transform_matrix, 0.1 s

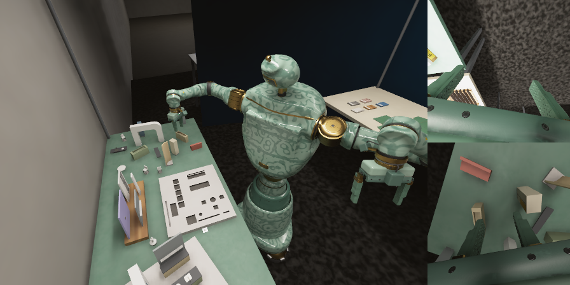R 256 -563 171, 0 0 -100, 98 22 0, 48. L 313 453 367, 20 16 -97, -60 80 0, 110. Base. Camera 910 368 908, -57 -55 -62, -67 74 -5
right matrix: -0.218 0.976 -0.005 0.256 0.976 0.218 0.004 -0.563 0.005 -0.004 -1.000 0.171; gripper: 0.048
left matrix: -0.774 -0.600 0.203 0.313 -0.579 0.800 0.157 0.453 -0.256 0.004 -0.967 0.367; gripper: 0.110
base: 0.000 0.000 0.000

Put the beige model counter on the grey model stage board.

right matrix: -0.089 0.996 -0.003 0.224 0.996 0.089 -0.004 -0.602 -0.004 -0.003 -1.000 0.134
left matrix: -0.774 -0.600 0.202 0.313 -0.579 0.800 0.157 0.453 -0.256 0.005 -0.967 0.367
